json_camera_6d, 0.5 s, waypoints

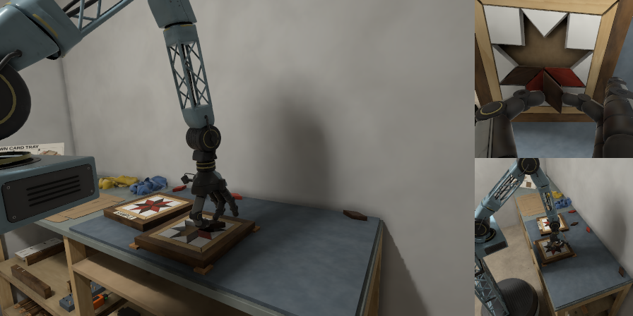R -85 209 870, 7 98 21, 53 -21 82, 28, tips 0 -28 158, 30 106 171, 0 24 160, -30 100 174. Base. Camera 420, -4 -98 -17
{"arm": {"position": [-0.085, 0.209, 0.870], "rotation": [-0.848, -0.054, 0.528, 0.526, -0.211, 0.824], "gripper": 0.028, "thumb": [0.000, -0.028, 0.158], "index": [0.030, 0.106, 0.171], "middle": [0.000, 0.024, 0.160], "ring": [-0.030, 0.100, 0.174]}, "base": [0.000, 0.000, 0.000]}

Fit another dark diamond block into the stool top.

{"arm": {"position": [-0.085, 0.214, 0.870], "rotation": [-0.847, -0.055, 0.529, 0.525, -0.243, 0.816], "gripper": 0.014, "thumb": [0.000, -0.025, 0.157], "index": [0.030, 0.112, 0.168], "middle": [0.000, 0.019, 0.158], "ring": [-0.030, 0.099, 0.174]}, "base": [0.000, 0.000, 0.000]}
